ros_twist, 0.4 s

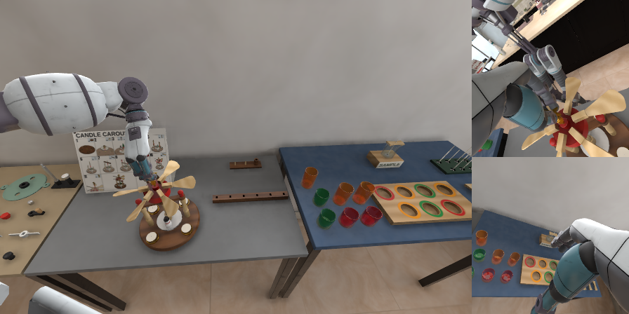R 561 -410 1331, 0 0 -100, 100 0 0, 119, tips 21 -14 152, 30 130 154, 6 130 155. L 430 432 1091, -2 -10 -99, 82 56 -8, 0, tips 21 -50 153, 33 -68 154, 9 -68 154. Base. Head 18 42. Camera 106 26 1556, 71 23 -67, 31 -95 0

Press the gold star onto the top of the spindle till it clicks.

right_twist: {linear: {x: 0.000, y: 0.000, z: 0.000}, angular: {x: 0.00, y: 0.00, z: 0.00}}
right_gripper: {position: 0.119}
right_thumb: {thumb_x: 0.000, thumb_y: 0.000, thumb_z: 0.000}
right_index: {index_x: 0.000, index_y: 0.000, index_z: 0.000}
right_middle: {middle_x: 0.000, middle_y: 0.000, middle_z: 0.000}
left_twist: {linear: {x: 0.000, y: 0.001, z: -0.028}, angular: {x: -0.01, y: 0.00, z: 0.01}}
left_gripper: {position: 0.000}
left_thumb: {thumb_x: 0.000, thumb_y: 0.000, thumb_z: 0.000}
left_index: {index_x: 0.000, index_y: 0.000, index_z: 0.000}
left_middle: {middle_x: 0.000, middle_y: 0.000, middle_z: 0.000}
cmd_vel: {linear: {x: 0.000, y: 0.000}, angular: {z: 0.000}}
head: {pan: 0.00, tilt: 0.00}
